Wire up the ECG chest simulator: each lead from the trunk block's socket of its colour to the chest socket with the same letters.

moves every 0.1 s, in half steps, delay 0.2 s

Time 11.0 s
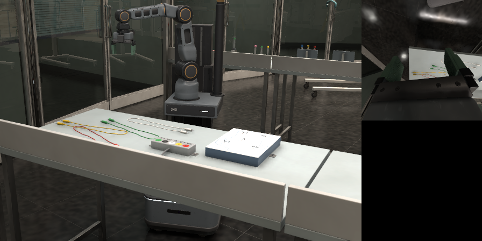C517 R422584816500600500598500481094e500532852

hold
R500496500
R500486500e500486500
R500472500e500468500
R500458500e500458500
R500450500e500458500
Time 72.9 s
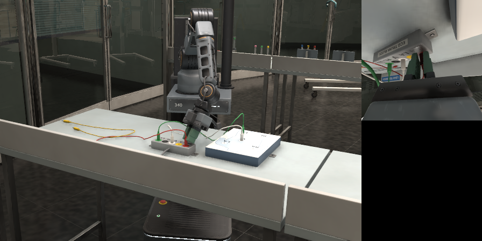C517 R508640630461585466565499424011e520531700

R499506502
R499498502
R499494502
R498494500500500500500
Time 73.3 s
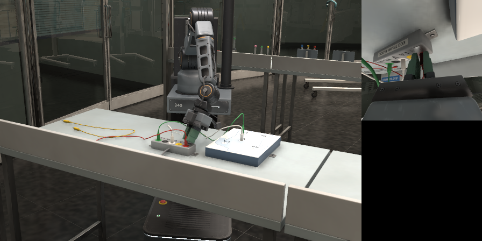C517 R508640630462586467565500424011e520530700

hold
hold
R500500500500500500500
hold
hold
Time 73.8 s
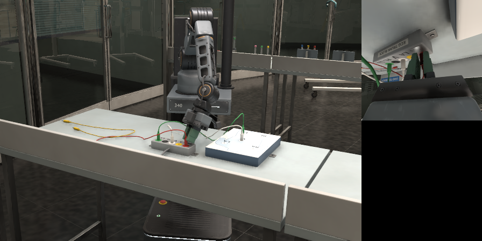C517 R508640630463587467565500424011e520530700

hold
R500500500500500500510
R500500500500500500508
hold
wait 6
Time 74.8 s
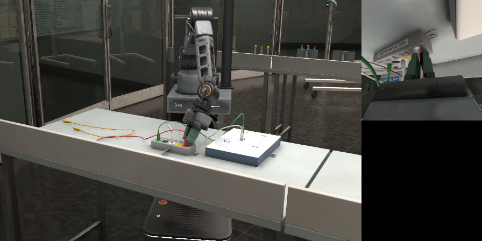C517 R508640630463587467565500424012e520530700

R503492503
R506480509
R515462519
R521448528503500497500
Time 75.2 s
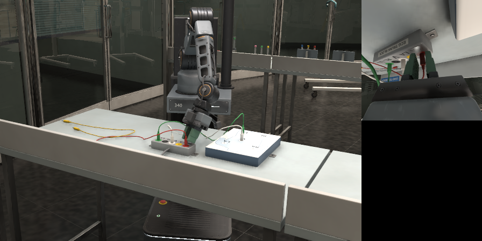C517 R509639631463587467565500424019e520530701

R511444534510496491500
R488452542516494483500
R459472550525490475500
R438490555533486467507
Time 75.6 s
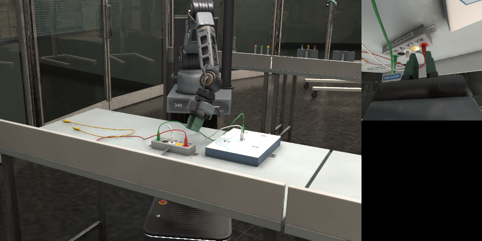C517 R512629636466589470566500425019e520521708

R418498560535482466500
R405500565535478466500
R396500572537474468500
R389500575540470471500
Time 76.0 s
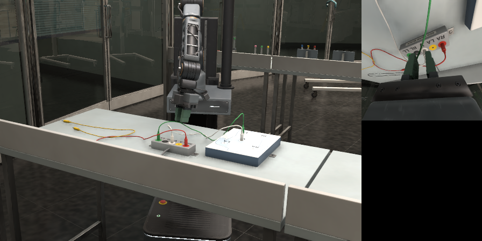C517 R499625648488599488573501432019e509516715

R384500579539468476500
R382500579540466478500
R380498580539462482500
R376498581540460486500
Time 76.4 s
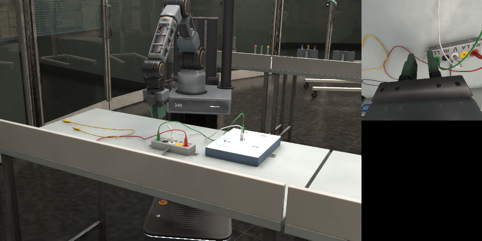C517 R471624666511597520588500452026e490520715

R375498579539458492500
R372498580536454495500
R371496578535450499500
R371496576533448502500
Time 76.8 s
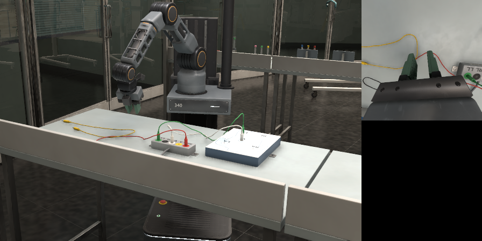C517 R448624682512588546597499476026e479526713

R368496574532444504500
R366496575529442507500
R365496571525438510500
R367496569524436513500
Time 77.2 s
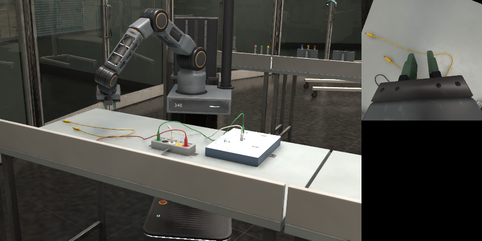C517 R416623701487572568598499520026e467533716

R368496564520432515500
R369496560516428515500
R383504550512428515500
R401520539510430514500
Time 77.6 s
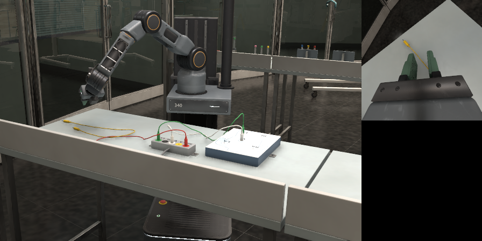C517 R391623715454561565582500557026e462534721

R428544526506442509500
R456566513503458505500
R478574502501476504500
R493570496499488502500
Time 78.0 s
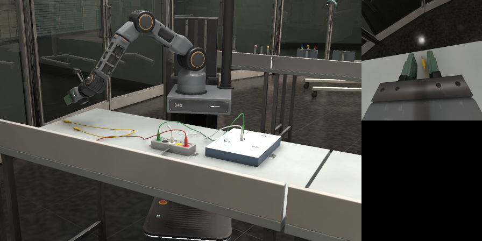C517 R369627725424551540546500589026e455535731

R499552494
R501532498
R500514498
hold
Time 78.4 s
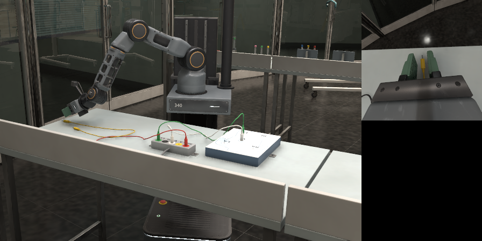C517 R366642725419550531536500593026e449545731

hold
R501500498
R503506495500504500500
R502512493500506500500
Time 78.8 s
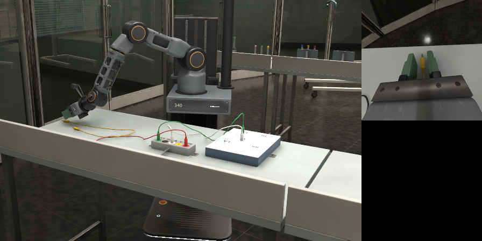C517 R366643725419550531536500593026e448546730

R500516494
R500518498
R500518500
R500514500
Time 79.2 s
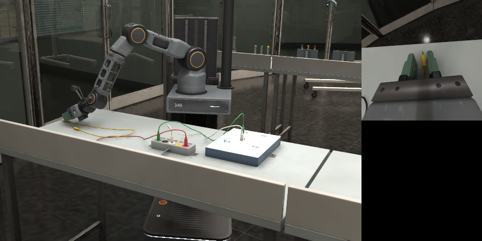C517 R366646724420550533538500592026e448549729

hold
R500502500
R500502500500500500474
hold
hold
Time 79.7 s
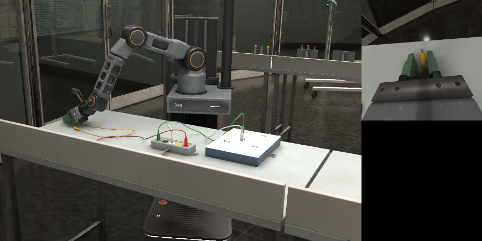C517 R366648724420550533538500592026e447551728

hold
hold
hold
hold
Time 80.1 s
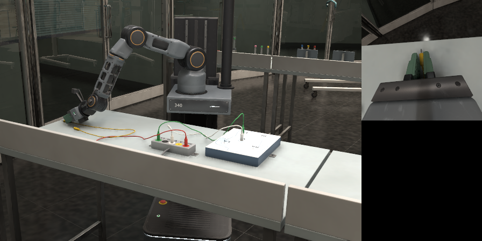C517 R367648724420550533538500592010e447551728

hold
R500496500
R500486500
R501462498
R507438494499498496500
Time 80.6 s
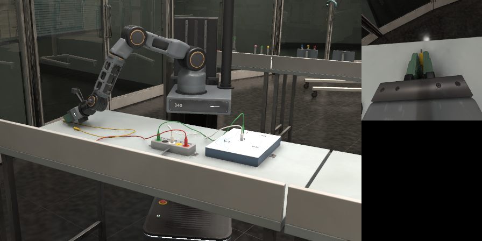C517 R367648724420550533538500592010e447551728

R521418484498492490500
R538408472494486483500
R557414457492480477500
R574428442493476471500
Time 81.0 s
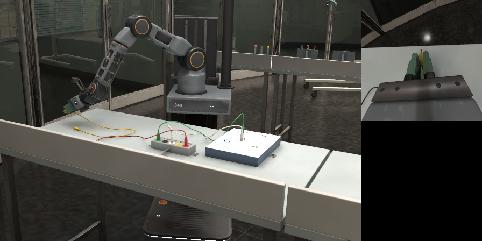C517 R370633721421554529534500594010e452539730

R590450430494474467500
R602470421493472465500
R607490417495472464500
R609500419497472464500
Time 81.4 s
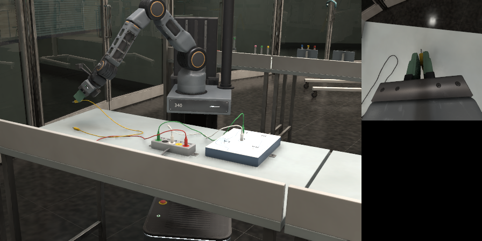C517 R390618706434574509514500599010e471518734

R609506419501470463500
R609506419501470463500
R611506418503472462500
R611506418505472462500
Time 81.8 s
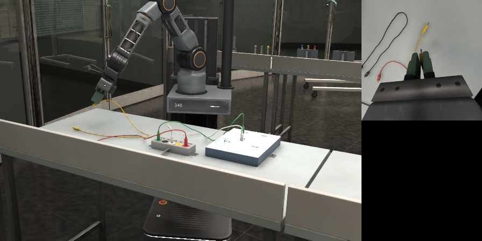C517 R411618691452587498495499600010e479514732

R611506418505470464500
R612504420507470463500
R612502422510470465500
R612502422512470466500
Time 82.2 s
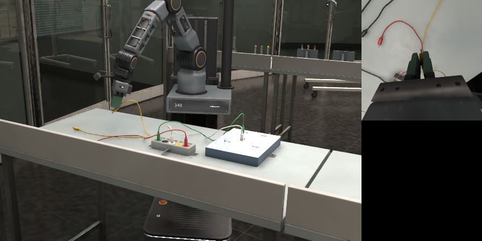C517 R435619673477597494474499596010e485513728

R612502422514472466500
R610502423516472465500
R611500425518472466500
R611500427519472468500
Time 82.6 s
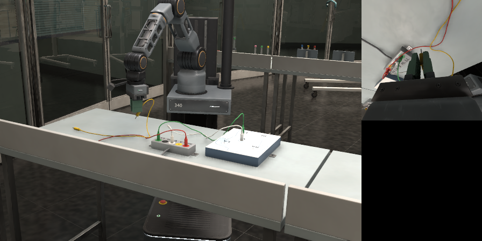C517 R462619654505600504451500587010e490519715

R608500427521470470500
R602500431522470472500
R590504440522474474500
R575510452521476478500
